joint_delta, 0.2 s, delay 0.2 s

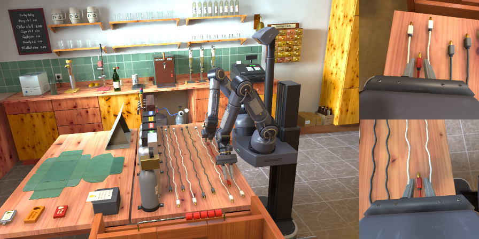R joints -35 49 -4 120 -51 59 167, 333 -149 39, 0 -58 -82, -100 -1 0, 25. L joints -4 33 -14 131 -82 48 159, 330 360 40, -1 58 -82, 100 1 0, 24. Torso joints 497. Base. Camera 693 1577 823, -9 -94 -33, -99 11 -5

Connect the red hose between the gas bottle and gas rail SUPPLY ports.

R469539446500507443500500 L515540491494453474545500 B500500500
